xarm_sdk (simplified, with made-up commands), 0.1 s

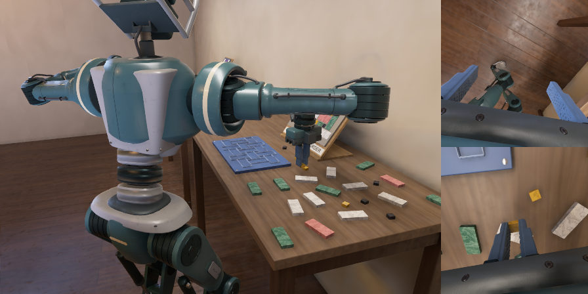R 354 -339 53, 0 -1 -100, 80 -60 0, 15. L 293 411 152, 0 1 -100, 86 -50 0, 110. Base. Camera -614 -585 485, 81 47 -36, 49 -87 -3
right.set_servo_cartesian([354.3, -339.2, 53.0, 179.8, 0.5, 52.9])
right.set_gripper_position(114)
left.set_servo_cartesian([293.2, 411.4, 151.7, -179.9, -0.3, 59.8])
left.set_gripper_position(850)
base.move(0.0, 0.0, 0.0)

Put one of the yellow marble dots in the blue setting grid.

right.set_servo_cartesian([373.1, -284.2, 53.0, 179.8, 0.5, 51.4])
right.set_gripper_position(0)
left.set_servo_cartesian([293.0, 411.4, 151.4, -179.9, -0.2, 59.8])
base.move(-0.1, 0.1, 0.0)
